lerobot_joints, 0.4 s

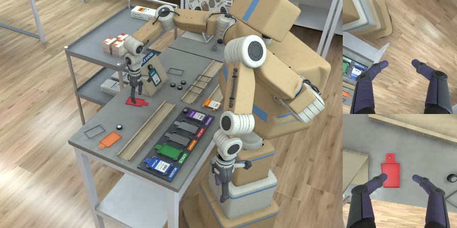R joints 89 49 -118 74 -62 7 63, 413 -448 65, 0 1 -100, 60 80 1, 57, tips 0 -37 146, 0 37 146. L joints 138 -17 146 126 36 19 73, 324 332 226, 0 0 -100, 22 98 0, 53, tips 0 35 146, 0 -35 147. Torso joints 623. Base. Camera 714 956 1204, -25 -71 -66, -94 33 0
{"right_j1.pos": 89.3, "right_j2.pos": 49.1, "right_j3.pos": -117.7, "right_j4.pos": 73.6, "right_j5.pos": -62.1, "right_j6.pos": 7.5, "right_j7.pos": 63.5, "right_grip.pos": 46, "right_thumb_x.pos": 0.0, "right_thumb_y.pos": -37.3, "right_thumb_z.pos": 145.8, "right_index_x.pos": 0.0, "right_index_y.pos": 36.7, "right_index_z.pos": 146.4, "left_j1.pos": 138.5, "left_j2.pos": -17.0, "left_j3.pos": 146.2, "left_j4.pos": 125.9, "left_j5.pos": 35.8, "left_j6.pos": 18.6, "left_j7.pos": 73.0, "left_grip.pos": 42, "left_thumb_x.pos": 0.0, "left_thumb_y.pos": 35.3, "left_thumb_z.pos": 145.9, "left_index_x.pos": 0.0, "left_index_y.pos": -34.6, "left_index_z.pos": 146.7, "t1.pos": 622.9, "forward.pos": 0.0, "left.pos": 0.0, "turn_left.pos": 0.0}

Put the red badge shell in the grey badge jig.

{"right_j1.pos": 85.7, "right_j2.pos": 47.4, "right_j3.pos": -120.3, "right_j4.pos": 60.1, "right_j5.pos": -58.9, "right_j6.pos": 13.3, "right_j7.pos": 52.9, "right_grip.pos": 46, "right_thumb_x.pos": 0.0, "right_thumb_y.pos": -37.5, "right_thumb_z.pos": 145.8, "right_index_x.pos": 0.0, "right_index_y.pos": 37.4, "right_index_z.pos": 146.4, "left_j1.pos": 138.4, "left_j2.pos": -16.9, "left_j3.pos": 146.1, "left_j4.pos": 125.9, "left_j5.pos": 35.7, "left_j6.pos": 18.6, "left_j7.pos": 72.9, "left_grip.pos": 42, "left_thumb_x.pos": 0.0, "left_thumb_y.pos": 35.3, "left_thumb_z.pos": 146.0, "left_index_x.pos": 0.0, "left_index_y.pos": -35.3, "left_index_z.pos": 146.8, "t1.pos": 622.9, "forward.pos": 0.0, "left.pos": 0.1, "turn_left.pos": 0.0}
